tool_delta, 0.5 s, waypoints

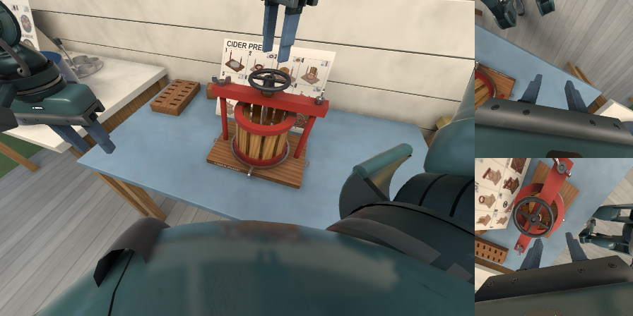R 75 130 384, 0 100 0, 43 0 -90, 46. L -287 255 240, 0 100 0, -100 0 6, 46. Base. Head -26 51. Camera 1220, 0 77 63, 100 0 0

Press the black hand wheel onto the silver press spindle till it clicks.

R437597488499499500500 L499500500499499499501 B500500500 E501500
